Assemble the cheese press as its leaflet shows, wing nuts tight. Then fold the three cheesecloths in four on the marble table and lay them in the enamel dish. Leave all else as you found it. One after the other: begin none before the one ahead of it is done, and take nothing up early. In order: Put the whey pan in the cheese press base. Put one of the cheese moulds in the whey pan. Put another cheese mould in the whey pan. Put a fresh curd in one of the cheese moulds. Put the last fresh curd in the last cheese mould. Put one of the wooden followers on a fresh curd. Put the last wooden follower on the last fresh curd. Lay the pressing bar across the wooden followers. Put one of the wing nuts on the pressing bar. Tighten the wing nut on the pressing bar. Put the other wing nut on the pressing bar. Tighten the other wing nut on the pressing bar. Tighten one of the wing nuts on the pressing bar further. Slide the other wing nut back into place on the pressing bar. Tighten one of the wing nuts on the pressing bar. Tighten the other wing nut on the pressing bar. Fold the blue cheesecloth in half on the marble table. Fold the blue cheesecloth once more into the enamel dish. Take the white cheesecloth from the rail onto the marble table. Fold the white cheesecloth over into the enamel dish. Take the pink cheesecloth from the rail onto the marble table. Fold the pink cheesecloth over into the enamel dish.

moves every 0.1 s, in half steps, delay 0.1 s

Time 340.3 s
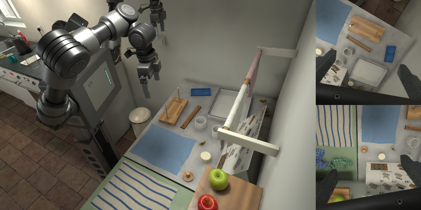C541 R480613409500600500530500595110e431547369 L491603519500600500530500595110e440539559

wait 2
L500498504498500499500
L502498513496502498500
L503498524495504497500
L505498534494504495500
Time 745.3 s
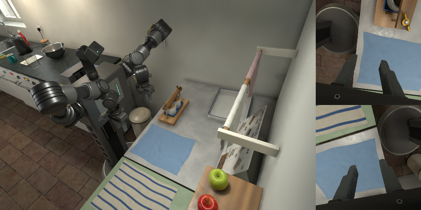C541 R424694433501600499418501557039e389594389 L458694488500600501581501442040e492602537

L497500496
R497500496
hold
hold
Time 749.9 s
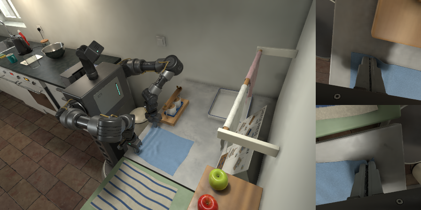C541 R429753433500600500415500553003e429644386 L461753483500600499585500447000e505647506

L502498501501500498506
L500492500
L498488499500500500514
R500502500 L499486497
L499490497500500500514
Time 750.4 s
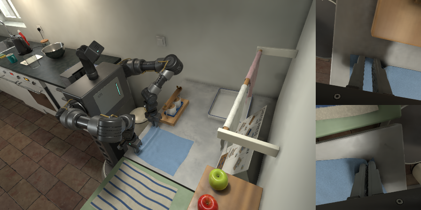C541 R429753433500600500415500553003e429643386 L461751483500600499585500447014e504645506

L499492497
L497496496502500501514
hold
L499498497500500500508
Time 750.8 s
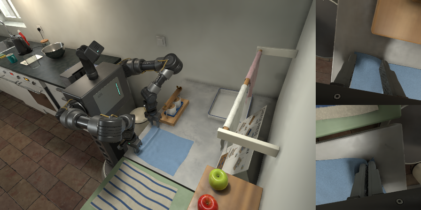C541 R429753433500600500415500553003e429643387 L461750482500600500585500447042e504644506

L501502498
L499506497
L498512499
L500514500e498508495
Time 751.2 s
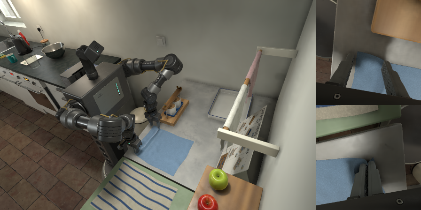C541 R429753433500600500415500553003e429643387 L461751482500600500585500447049e504645505

L500514500
L500512500
L500510500
L500508500
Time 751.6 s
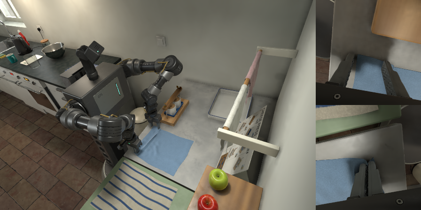C541 R429753433500600500415500553003e429643387 L461753482500600500585500447050e503646504

hold
hold
L500508500503500504495
L503508499503500504489
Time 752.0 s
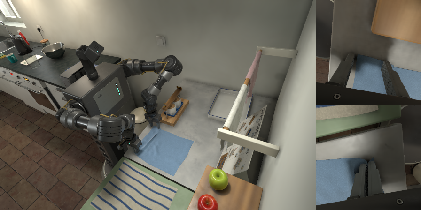C541 R429753433500600500415500553003e429644387 L461753481501600499585499447045e503646504

hold
L502508501501500503494
hold
L502508501502500501495
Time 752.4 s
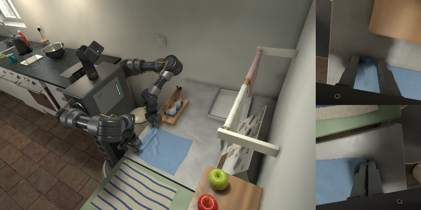C541 R429753433500600500415500553003e429644387 L461753481500600499585499447033e504646505

hold
L502508501504500502494
hold
L502508501501500503494
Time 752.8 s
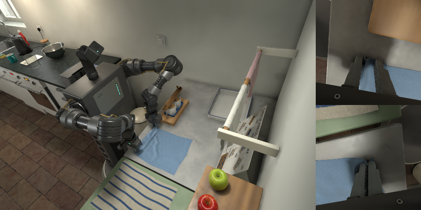C541 R429753433500600500415500553003e429644387 L462753481500600500585499447022e504646505

L503508499
L502508501502500501494
L503508499
L502508501504500502495
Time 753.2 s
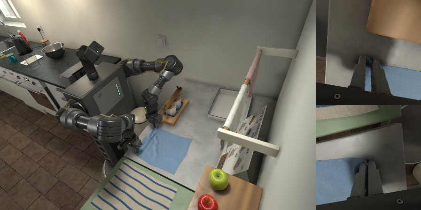C541 R429753433500600500415500553003e429643387 L462753481501600499585499447010e504646505

L502508501501500503495
hold
L503508499
hold
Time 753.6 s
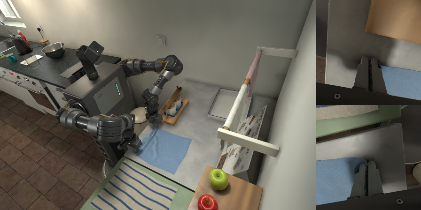C541 R429753433500600500415500553003e429644387 L462753481500600500585500447003e504646506

hold
L502508501
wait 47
R500500500 L502504501
R500496500 L502500501
R501488498 L502494501
R503478499 L503484499
R504468497 L503472499
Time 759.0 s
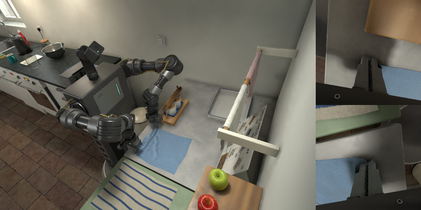C541 R429752433500600500415500553003e428641386 L463753481499600500585500447003e504645506

R507460495e485454503 L504462497
R511452492e479448498 L507454495
R516450491501500503500 L511450492
R520452488 L517450489502500501500
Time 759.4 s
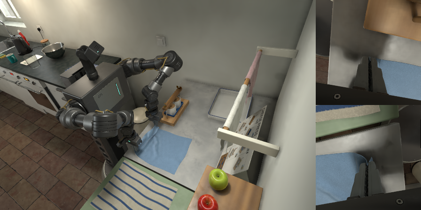C541 R431743432500600500415500553003e424632386 L464745480499600500585500447003e503637509

R527458483503500504500 L521454486503500504500
R534462479503500506500 L527458483504500505500
R536466478505500507500 L531462480505500507500e499470524
R534470477505500507500 L533468481505500507500e497474519
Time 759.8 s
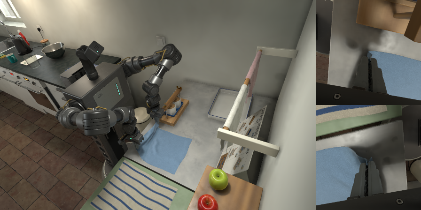C541 R436736429498600502415497553003e419627383 L467737478498600501585503447003e503632514

R531476480503500506500 L527474483503500506500
R521484486 L520482488503500504500
R514490491501500503500 L514488491501500503500
R506494497 L506494497
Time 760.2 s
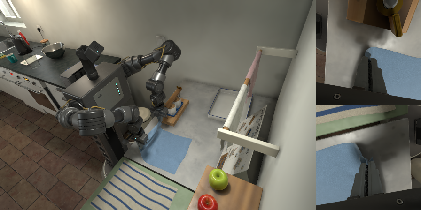C541 R442731425493600504416492553003e416624382 L473731474493600504584508447003e503627517

hold
hold
L500500500
hold
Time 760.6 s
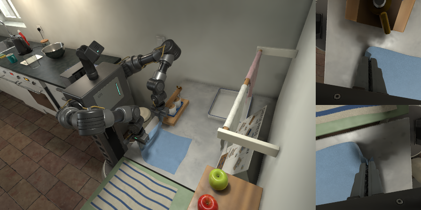C541 R443730424493600505416491553003e416624382 L474730473493600504584508447003e503627517

B504500500
B515500500
B531500500
B546500500
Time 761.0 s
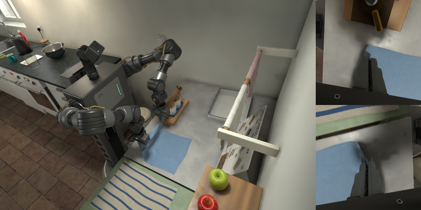C541 R445729423493600504416492553003e418624380 L476730472493600504584508447003e505627516

B556500499
B557500499
B553500499
B543500499
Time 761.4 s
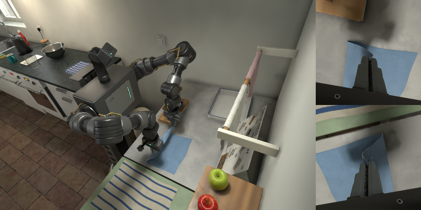C541 R465730410492600505416491553003e435624369 L496731459492600504584509447003e522627505

B527500499
B512500500
hold
hold
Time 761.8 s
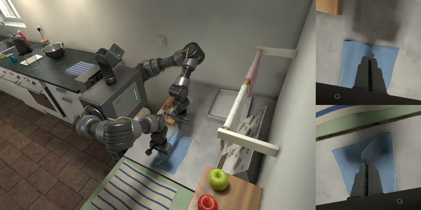C541 R473730405492600505416491553003e446624362 L504730454493600504584509447003e533627498

hold
hold
hold
hold
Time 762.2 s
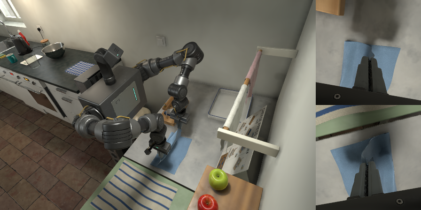C541 R472730405493600505416491553003e445624363 L504730454493600504584508447003e533627498

hold
R496494503502500501500 L496494503
R495488502503500504500 L494490503503500504500
R489478503503500506500 L486482509503500506500
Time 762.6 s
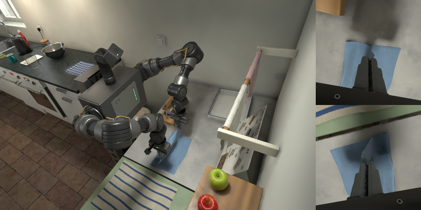C541 R472729405492600505416491553003e445624362 L503730455493600504584508447003e533627498

R485470508506500510500 L480474512506500510500
R477464513509500514500 L473466517508500511500
R472462515510500515500 L467464519509500514500
R467468516509500516500 L464466522510500515500
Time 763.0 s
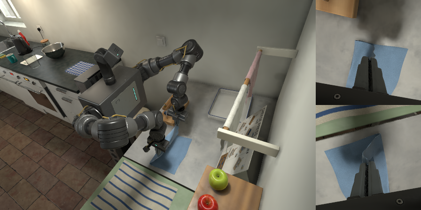C541 R468722407484598510417481553003e442621361 L498723458485598509583518447003e532624501

R462476521511500517500 L460472524511500517500
R457484525511500517500 L458480528511500517500
R456492529511500517500e498504495 L455488530511500517500e503502506
R455500530509500516500 L453496529509500516500e504506502
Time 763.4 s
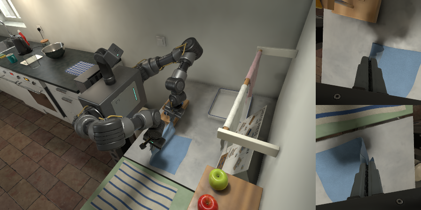C541 R459719412473595518420468551003e440621360 L490719463474595516580531449003e532623503

R456506529509500514500 L454502528510500515500
R460514524507500513500 L456512527509500514500
R466522521506500510500 L463520523507500513500
R475534516506500510500 L472530519506500510500
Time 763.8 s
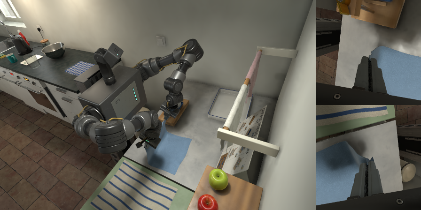C541 R451721417465591522423459549003e442624358 L481721468465591522577541451003e534627502

R483540511505500507500 L479536514505500507500
R494542503505500507500 L489542508505500507500
R504538497504500505500 L500542500503500506500
R516534491503500504500 L514536491502500505500
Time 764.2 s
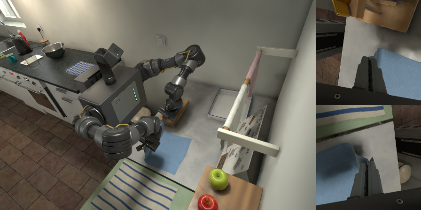C541 R450729418460588525425453547003e445633357 L478729470461588525575547453003e536635499

R526528484503500504500 L524530485503500504500
R534522479 L531524480503500504500
R535522476501500503500e513510509 L537522477
R538522475501500503500 L538522475501500503500
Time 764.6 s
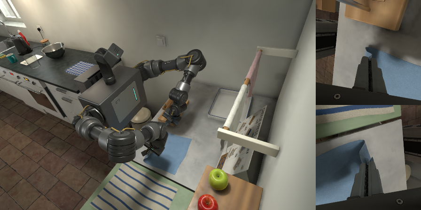C541 R456734415459587527426451547003e448637358 L484734466458587526574549454003e537640497

R537522477 L537524477501500503500e497510485
R537524477501500503500 L539526478501500503500
R535526476501500503500 L538526475502500501500
R534526477 L535526476502500501500
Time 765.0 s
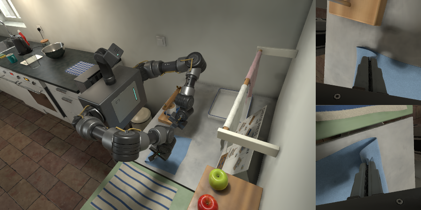C541 R463739410456586527428448546003e451640360 L492739461457586527573551454003e537642494

R536526478502500501500 L534526477501500503500
R533524481e516534508 L534524479501500503500
R527520483501500503500e513532505 L529522484
R517516489 L520516488
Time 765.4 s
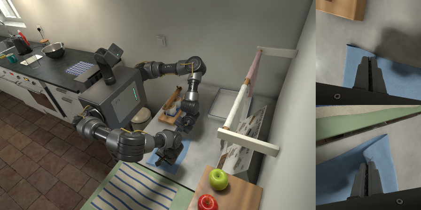C541 R470744406455585528428447545003e454646362 L499744457455585528571553454003e536646490

R511510492 L511510492500500500500
L506504497
R503500499
hold
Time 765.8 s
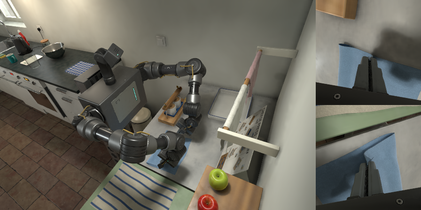C541 R471745405455585528429447545003e455647363 L500745456455585528571553455003e535647489

hold
hold
R501500498 L501500498
R505502496502500501500 L504502497502500501500
R510504494 L507504495
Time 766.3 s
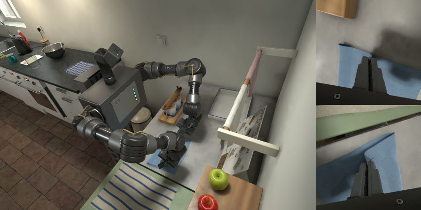C541 R472746404455585529429447545003e456647363 L501746456455585528571553455003e535647488

R515506490503500504500 L513506493503500504500
R518508487503500504500e513520514 L515508492502500505500
R522510484502500505500e513526509 L518510491503500506500
R522510484503500506500e515528515 L518510491e497522485
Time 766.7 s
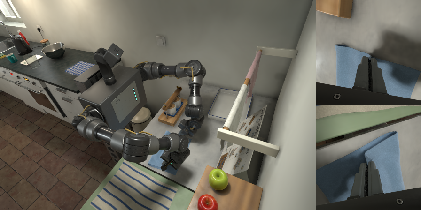C541 R475747402453583530430444544003e458650365 L504747454452583530570556456003e534649486

R522510484503500506500e518524521 L516510491503500504500e495524484
R520512483e519522524 L516510491503500504500e494520486
R519512485503500504500e517522527 L518510491504500505500
R519508485503500504500e517516527 L518508491504500505500
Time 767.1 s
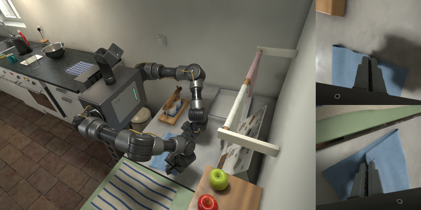C541 R480749399450580532432441543003e461655369 L507749452450580532568559457003e533653482

R515506488503500504500e516514526 L515508492503500504500
R512506490 L509506496501500503500e494516490
R507504495501500503500 L505504498502500501500e500520496
L502502501e499514497
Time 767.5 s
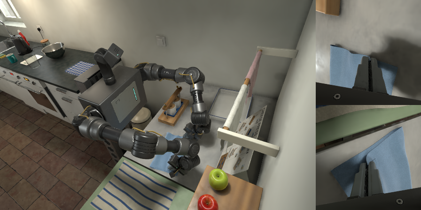C541 R482751397448579533433438542003e464657373 L509750451448579533567562458003e532656480

hold
hold
hold
hold
R499500497500498500504 L502500501500500500503
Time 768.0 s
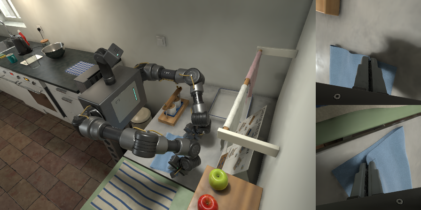C541 R483751397448579534434438542003e464657374 L510750451448579533567562458003e532657480

hold
R499498497500500500507 L502498501500500500507
R500496500
R503494499498500499509 L501494498500500500510
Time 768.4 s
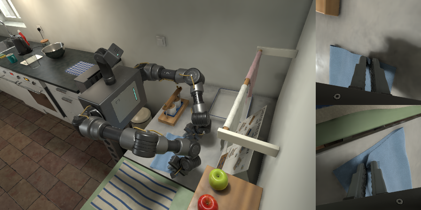C541 R483750396448578534434438542011e464657374 L510750451448579533567562458010e532657480

R505492498 L504492497
R510488494498500499507 L510488494499500497506
R516484491497500496500 L516484491497500496500
R523480487497500494504 L522478484497500494505
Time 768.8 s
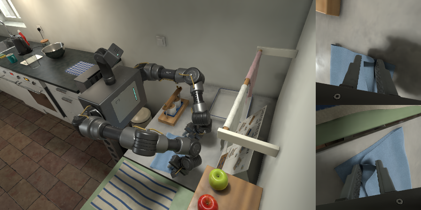C541 R485748395449580532433439543027e465655375 L512748450449580532567560458026e531655479

R526476484495500493500 L525476482495500493500
R525470484494500490505 L525472484494500490504
R520466488491500484500 L523466487490500485500
R511464492486500479504 L515462492486500479505
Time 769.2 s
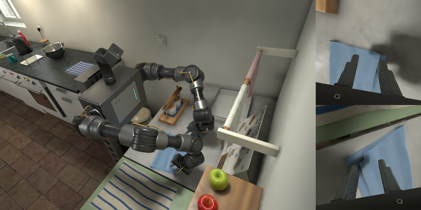C541 R489743392455584529429446545036e464650374 L517743447454584528571554455035e531649480

R502460496484500474500 L506460497484500474500
R497458501483500473503 L501460498483500473503
R499460502484500474500 L500462500483500473500
R499468502487500477500 L500468500486500479500
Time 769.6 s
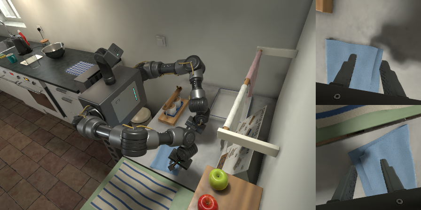C541 R490736392469593519421463550043e457642366 L518736446469593519579537450043e534642488

R499478502491500484500 L500478500491500486500
R497490501 L501488498495500493500e496480507
R500496500
R500500500500500500500
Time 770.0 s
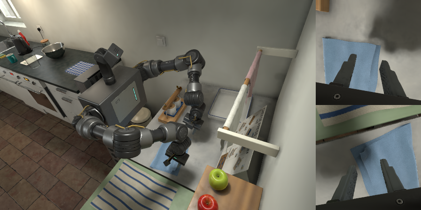C541 R489732392478596514418474552043e452637362 L518731446478597514582526448043e534636493

R500500500 L499502502
hold
hold
hold
R496500503500496500500 L499500497500504500500
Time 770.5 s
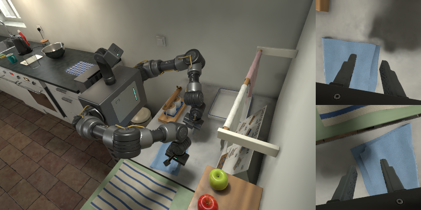C541 R489732392478597514418474551043e451637362 L518732446478597514582526448043e534636493

R494500508499492497503 L498500495498508499503
R486500513497484496500 L497500492497514501500
R482500518497476494500 L496500486496520500500
R476502524496470491500 L494502481493526501500
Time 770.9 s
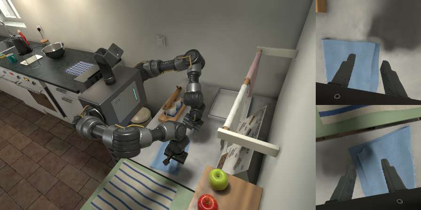C541 R487732394479597510413477543046e451636362 L517732444479597514577525441046e533636491

R472502528497466489500e496480507 L493502478493530501500
R469500529497464489500 L495502479492532503500
R471500530497462489500 L493500478492532503500
R473500531497464489503 L492500480492532503503
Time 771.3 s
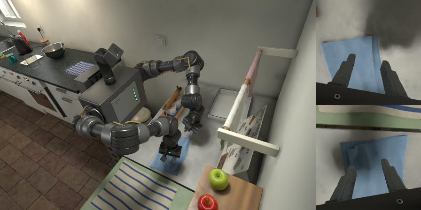C541 R481732400485599503403485521046e450632363 L516732440480597513562523425046e531635487

R473502531499464488500 L493502478492532503500
R473502531501464489500 L493502478492532503500
R472502528501464489500 L493502478494530503500
R473500531501464489500 L491502479494530503500
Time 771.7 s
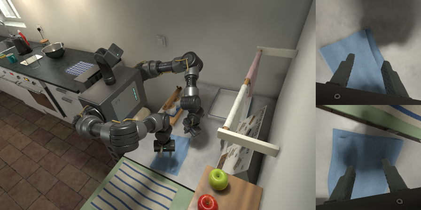C541 R476733406493600500400493496049e450630364 L515733436481597512543520412049e529635483

R474502532501464489500 L492502480494530503500
R478504534500464491500 L491502479494532503500
R481504533497462492503e516490526 L490504477494532503500
R487506534496462495500 L488508476492532503500
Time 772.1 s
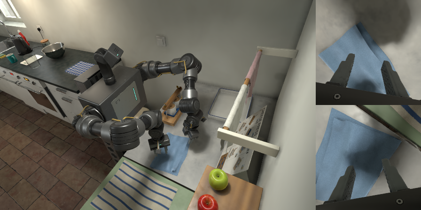C541 R471733413500600499404499471052e452629367 L513733431481597513522517404049e526634479

R492508532493464496500 L487508477492530503500
R496510534492464498500 L486510479492530503500e482496479
R497508535493462496500 L487510477495530502500e479496475
R497508535493462496500 L487508477495532502500
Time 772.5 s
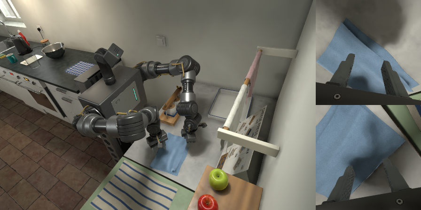C541 R470735419503600494415499447052e458629376 L510735427482598512501512401049e522634474

R498508533491464495500 L485508476494532503500
R497510535492464494500 L485510476492532503500
R499510536492464494500 L487510477494530503500
R497510535494462495500 L487508477494530503500
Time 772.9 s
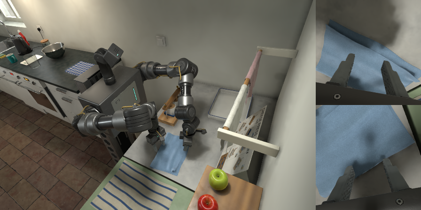C541 R470737426509599490432499427052e463629386 L508737422483598511479507403049e519635470

R498508533494464495500 L485508476494530503500
R499508531495468493500 L486508479494528503500e492516485
R498506529497472494500 L487508482495524504500e494518486
R498506521497480496500 L493504487498516504500
